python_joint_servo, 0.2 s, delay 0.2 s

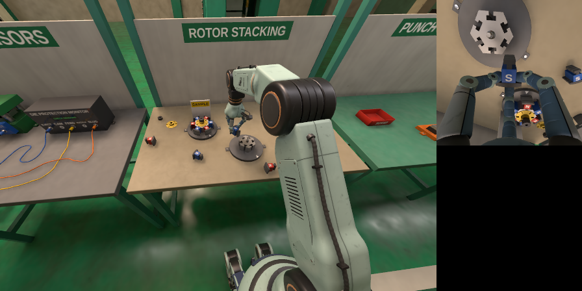R joints -2 36 67 -2 69 -87, 590 15 127, -2 -2 -100, 2 100 -2, 17, tips 0 -20 146, 15 10 146, -10 6 145. Torso joints 245. Base. Camera 51 195 639, 64 -12 -76, -18 -98 0
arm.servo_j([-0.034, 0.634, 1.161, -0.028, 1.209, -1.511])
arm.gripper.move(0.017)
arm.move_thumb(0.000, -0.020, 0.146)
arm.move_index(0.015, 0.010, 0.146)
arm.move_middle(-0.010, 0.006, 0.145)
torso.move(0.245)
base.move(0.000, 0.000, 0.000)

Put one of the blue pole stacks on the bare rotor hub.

arm.servo_j([0.025, 0.680, 1.085, -0.025, 1.238, -1.565])
arm.gripper.move(0.003)
arm.move_thumb(0.000, -0.002, 0.137)
arm.move_index(-0.007, -0.007, 0.131)
arm.move_middle(0.009, -0.004, 0.132)
